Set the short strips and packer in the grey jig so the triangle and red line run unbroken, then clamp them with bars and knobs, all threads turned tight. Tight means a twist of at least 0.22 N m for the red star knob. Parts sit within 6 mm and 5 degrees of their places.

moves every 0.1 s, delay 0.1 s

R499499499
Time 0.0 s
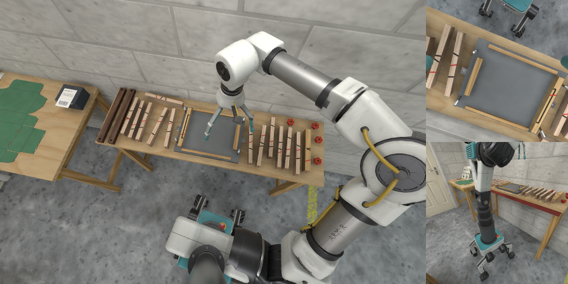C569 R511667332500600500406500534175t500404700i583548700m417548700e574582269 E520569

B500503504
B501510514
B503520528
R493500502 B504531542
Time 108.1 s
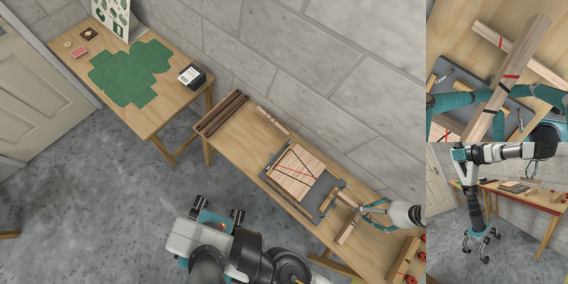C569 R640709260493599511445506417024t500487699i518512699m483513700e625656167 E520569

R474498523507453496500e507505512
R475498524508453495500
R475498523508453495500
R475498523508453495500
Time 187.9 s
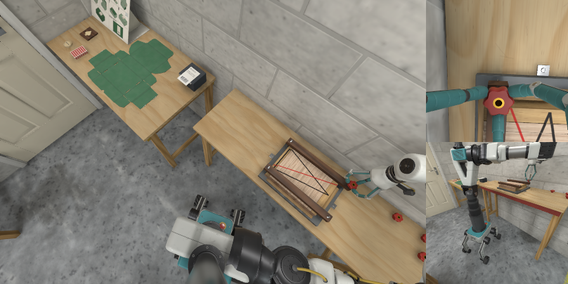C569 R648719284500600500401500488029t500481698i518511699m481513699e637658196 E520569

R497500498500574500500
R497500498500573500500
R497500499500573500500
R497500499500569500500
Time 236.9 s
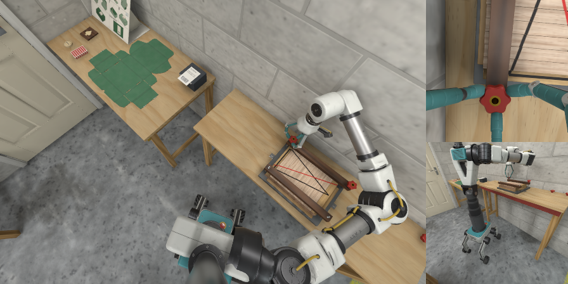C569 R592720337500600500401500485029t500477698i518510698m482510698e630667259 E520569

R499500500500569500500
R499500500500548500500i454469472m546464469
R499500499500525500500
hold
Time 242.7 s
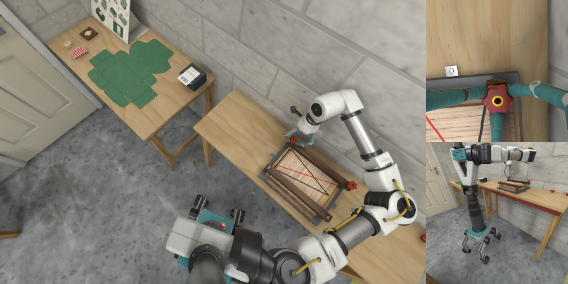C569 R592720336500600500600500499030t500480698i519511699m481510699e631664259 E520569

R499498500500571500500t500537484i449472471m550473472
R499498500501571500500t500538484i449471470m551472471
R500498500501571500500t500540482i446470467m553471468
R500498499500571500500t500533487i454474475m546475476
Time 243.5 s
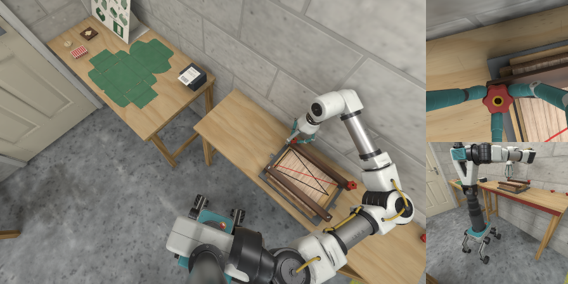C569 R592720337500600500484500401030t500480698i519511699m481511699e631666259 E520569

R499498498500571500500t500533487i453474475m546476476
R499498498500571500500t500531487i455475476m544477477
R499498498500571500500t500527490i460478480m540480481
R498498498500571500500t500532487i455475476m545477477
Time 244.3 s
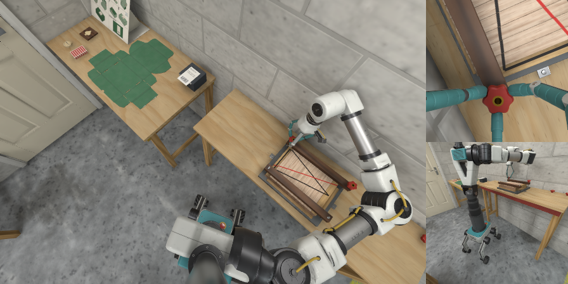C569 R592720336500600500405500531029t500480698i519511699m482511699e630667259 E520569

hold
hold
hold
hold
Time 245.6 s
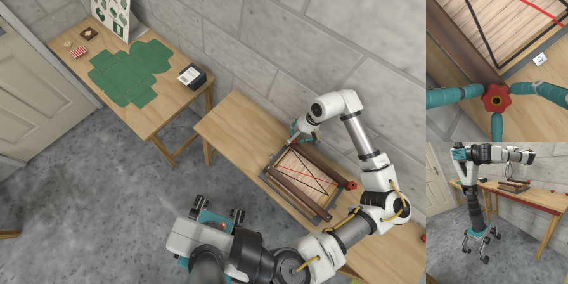C569 R592720337500600500402500521040t500474698i524514699m477513700e630667259 E520569

R499499500500431500500t500499501m498502500e501495498
R499499500500430500500t500498501i501501500
R499498499500430500500
R499498499500430500500
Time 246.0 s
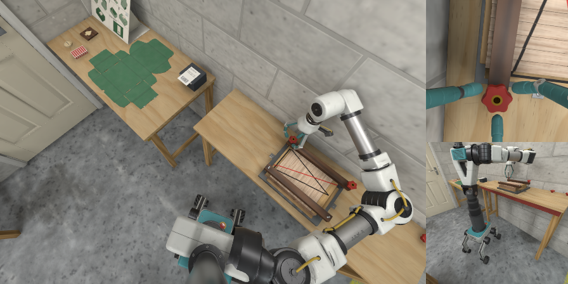C569 R592720337500600500413500450044t500472699i525514699m475515700e630666259 E520569

R499499499500430499500t500499500
R499499499500430499500
R498499499500429500500
R499498499500429500500
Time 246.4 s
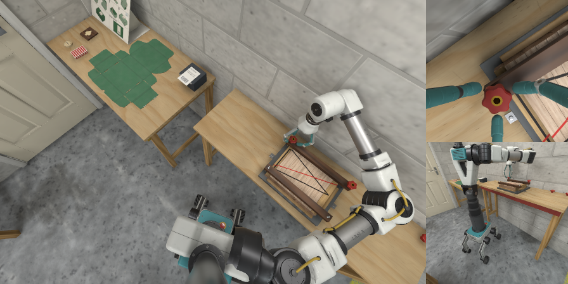C569 R592720337500600500491500400045t500471699i525515699m475515700e631665259 E520569

R499499500500430500500
R499498500500430500500
R498499499500430500500
R498498499500430500500
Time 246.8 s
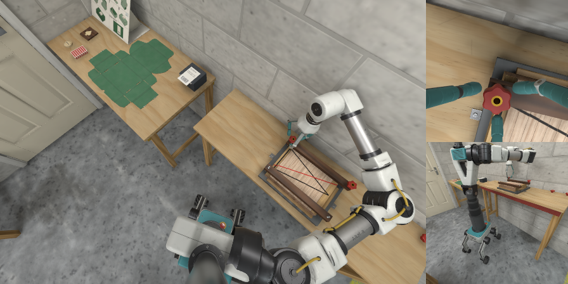C569 R592720337500600500570500428045t500471699i525515699m475515700e631665259 E520569

R499499499500430500500e502496497
R499498499500429500500
R499499500500429500500
R499499500500430500500
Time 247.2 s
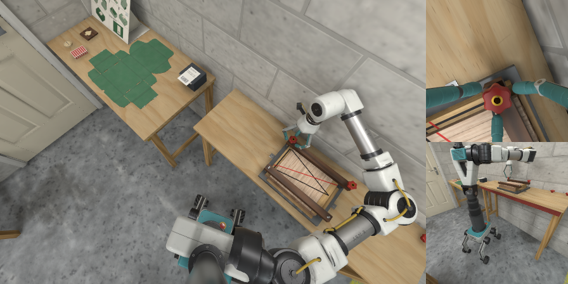C569 R592720337500600500600500495045t500471699i525515699m475515700e631663259 E520569

R499499499500430500500
R499499499500430500500
R499498499500430500500
R498499500500430500500
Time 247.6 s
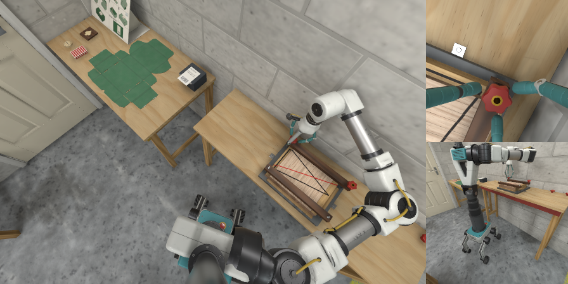C569 R592720337500600500561500579045t500471699i525515699m475515700e631663259 E520569

R498499500500433500500
R498499499500453500500
R499498499500476500500
R499498499
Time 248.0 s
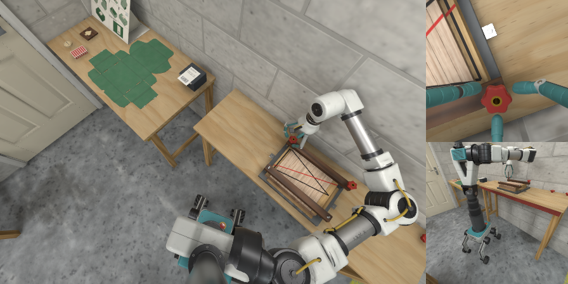C569 R592720337500600500505500600045t500471699i525515699m475515700e631663258 E520569

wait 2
Rt500502500i498498500m502498500
Rt500504500i496497500m504497500
Rt500504500m504497500
R499499499500501500500t500504500i496498500m505497500
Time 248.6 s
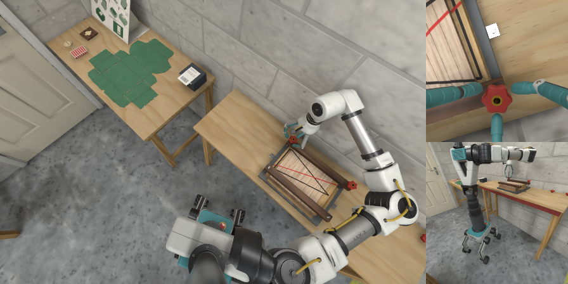C569 R592720337500600500503500600038t500474699i522513699m478513700e631663258 E520569

R499499499500502500500t500504500i496498500m505498500
R499499499500503500500t500499500i496498500m501500500
R498499500500507499500t500515496i480489493m520488493
R498499500500514499500t500531488i462478481m538477481
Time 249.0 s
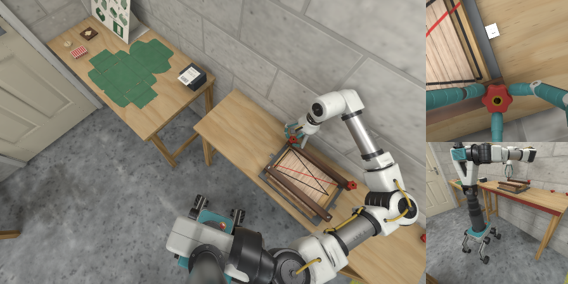C569 R592720337500600500505500600035t500475699i520512700m480512700e631663258 E520569

R498499499500533500500t500531488i461478480m539477480
R499499499500552500500i461480481m538476480e501499498
R499498500500565500500i461482481
R499498500500569500500
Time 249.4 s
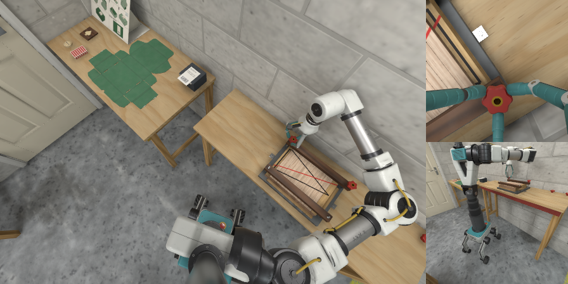C569 R592720337500600500548500588030t500479698i519509699m482512699e631663259 E520569

R499498500500571500500m537474481
R499498499501571500500
R499498499500571500500i460483482
R499498499500571500500
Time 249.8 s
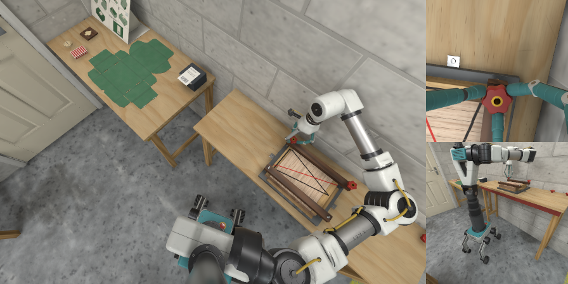C569 R592720337500600500595500532030t500479698i519509699m482512699e631663259 E520569

R499498499500571500500
R499498499500571500500t500532487i455480477m542471476
R499498499500571500500t500528489i460483481m537474480e501500498
R499498499500571500500t500528490
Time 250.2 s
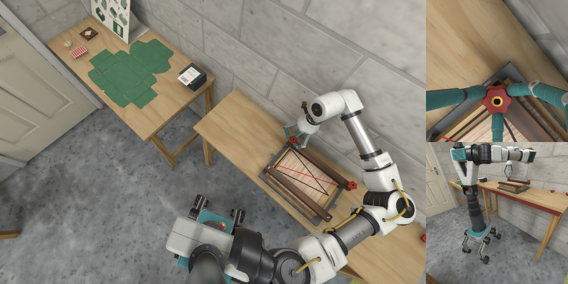C569 R592720337500600500586500449030t500479698i519509699m482512699e631664259 E520569

R498498499500571500500i460484482
R498498499500571500500
R498498499500571500500
R498498499500571500500t500532487i455481477m543471476
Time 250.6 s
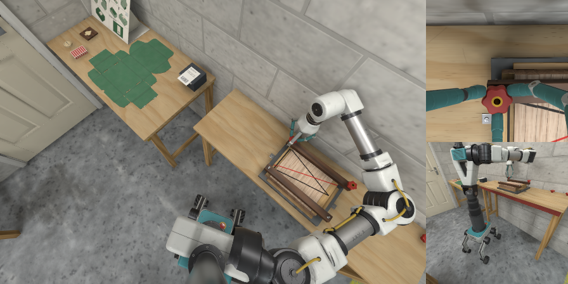C569 R592720337500600500517500401030t500479698i519510699m481511699e631665259 E520569

R498498499500571499500t500531488i456481478m541472477
R498498499500571499500t500528490i460484481m538474480
R498498499500570500500
R498498499501570500500
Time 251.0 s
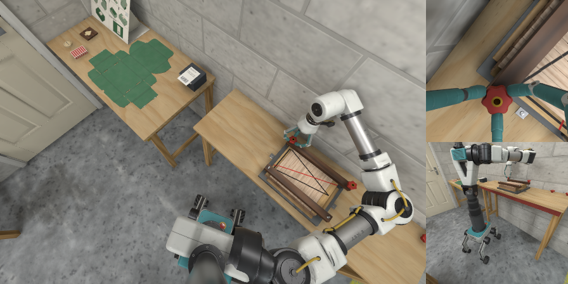C569 R592720337500600500436500423030t500479698i518510699m481511699e630666259 E520569

R498498500501571500500t500530489i457483480m540472478e501501498
R498498500500571500500t500529490i458484481m539473479
R498498500500571500500t500530489i457483480m540473478
R498498500500567500500t500534486i452480475m545470473
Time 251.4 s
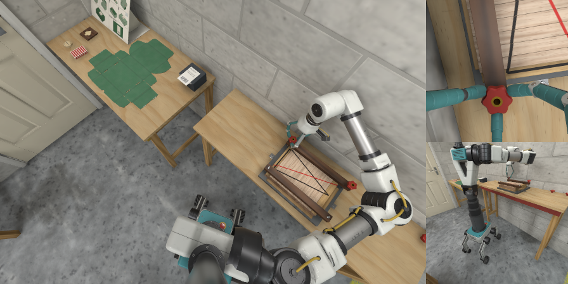C569 R592720337500600500400500497030t500479698i518510699m481511699e630666259 E520569

R498498500500547500500t500538484i448477471m550468469
R498498500500525500500t500540483i446476469m552466467
hold
Rm552467468
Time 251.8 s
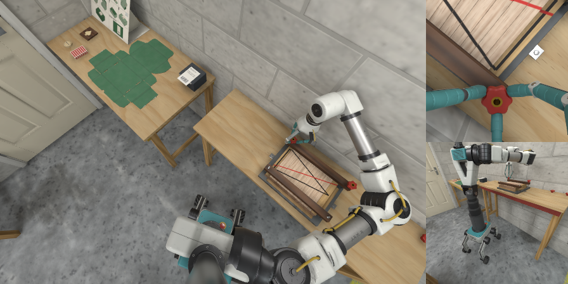C569 R592720336500600500417500556029t500479698i518510699m481511699e630667259 E520569

R499498501
Rt500531488i458481479m541474478
R499498501500499499500t500511497i485494495m515490495
R499498501500498499500t500499500i500501500m499500500
R499498500500497500500t500499500i501501500m499500500
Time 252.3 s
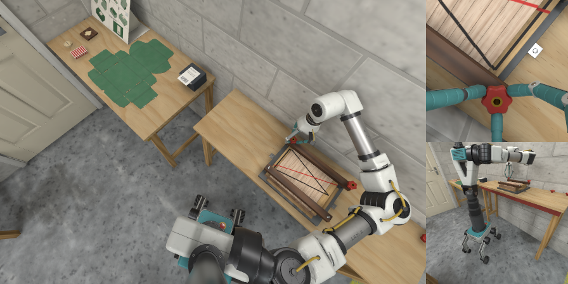C569 R592720337500600500418500557032t500477698i519511699m480511699e630667259 E520569

R499499500500495500500t500499500m498501500
R499499500500489500500t500499500i501501500
R499499500500480500500t500497500i502502500m497502500
R498499500500463500500m498501500
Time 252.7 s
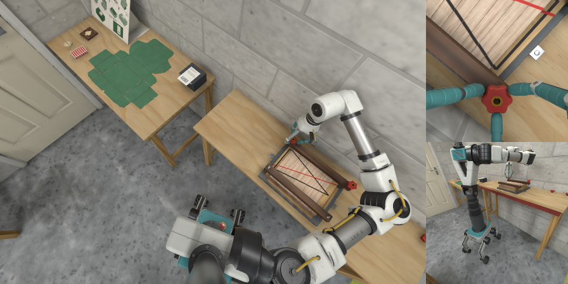C569 R592720337500600500412500547038t500474698i521512699m477513700e630667259 E520569

R499499499500446500500i502501500m498501500
R499498499500435499500i503501500m498501500
R499498499500431499500t500499501
R498499499500430499500i502501500m499501500
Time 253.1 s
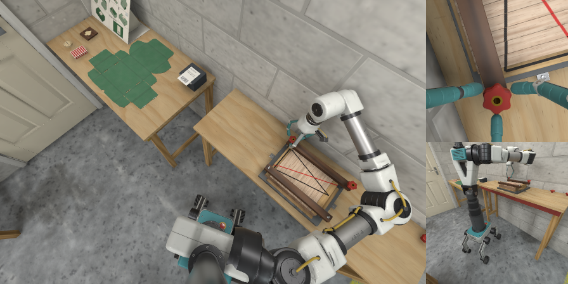C569 R592720337500600500401500488043t500473698i524513699m475514700e630667259 E520569

R498499499500430500500t500499501e501495498
R499498500500430500500t500499500
R499498500500430500500
R499499499500430500500
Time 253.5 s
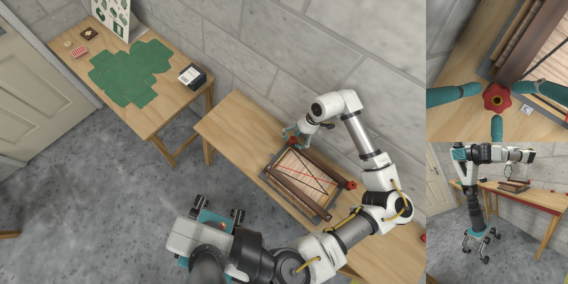C569 R592720337500600500452500412045t500471699i525514699m475514700e631665259 E520569

R499499499500430500500
R499498499500430500500
R498498499500430500500
R498499499500430500500
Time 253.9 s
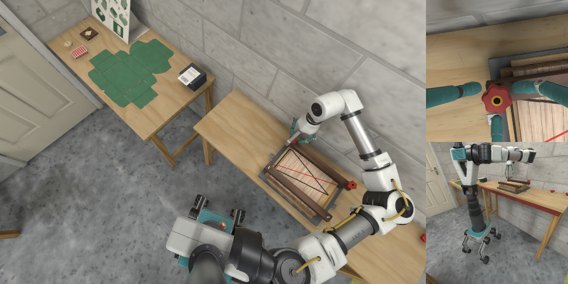C569 R592720337500600500525500403045t500471699i525514699m475515700e631665259 E520569

R499499499500430500500
R499499499500430500500
R499498499500430500500
R499499500500430500500
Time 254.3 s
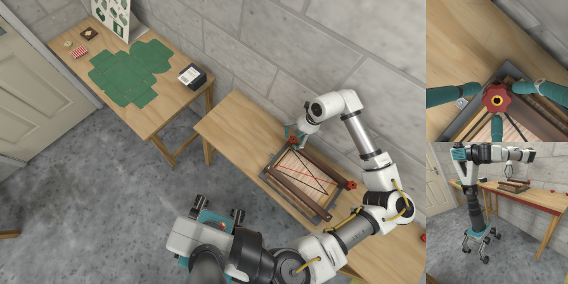C569 R592720337500600500593500464045t500471699i525514699m475515700e631665259 E520569

R499499500500430500500e502496497
R499499500500430500500
R499498499500430500500
R498498499500430500500
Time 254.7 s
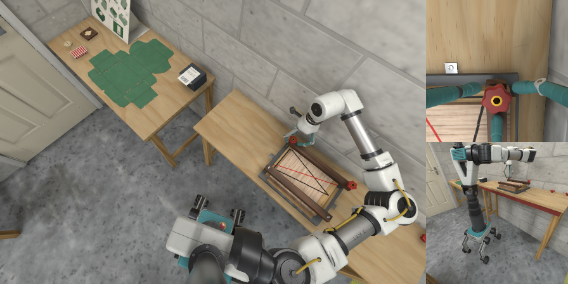C569 R592720337500600500588500547045t500471699i525514699m475515700e631663259 E520569

R498498499500430500500
R498499500500430500500
R499499500500433500500
R499499499500453500500
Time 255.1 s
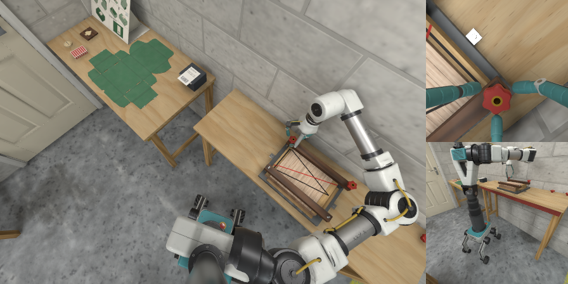C569 R592720337500600500533500594045t500471699i525514699m475515700e631663259 E520569

R499498499500476500500
hold
hold
hold
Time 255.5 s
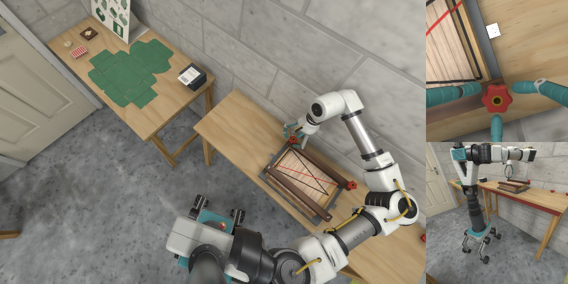C569 R592720337500600500503500600045t500471699i525514699m475515700e631663258 E520569

Rt500502500i498499500m503499500
Rt500504500i496498500m505498500
Rt500504500m505497500
R499499499500501500500t500504500i496498500m504497500
R499499499500502500500t500504500i496498500m504497500
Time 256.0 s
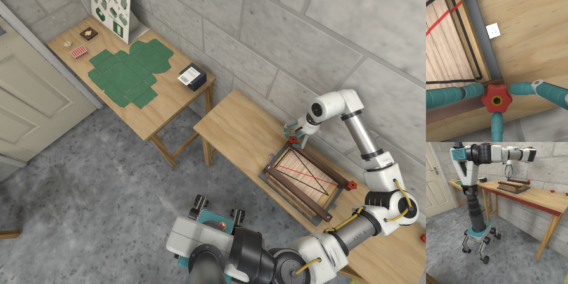C569 R592720337500600500503500600036t500476699i522512699m479512700e631663259 E520569

R499499499500503500500t500504500i500501500m501500500
R498499499500507500500t500507498i491495497m510494497
R498500500500514500500t500523491i469483487m531482486
R498499500500533500500t500537484i451472474m548471473
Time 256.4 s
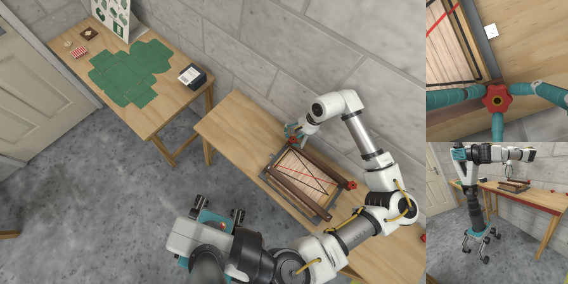C569 R592720337500600500509500600033t500478699i521512699m481512700e631663258 E520569

R498499500500552500500t500542481i447470469m552467467
R498499499500565500500m551467468e501499498
R498498499500569500500
R499498499500570500500t500540482i449470470
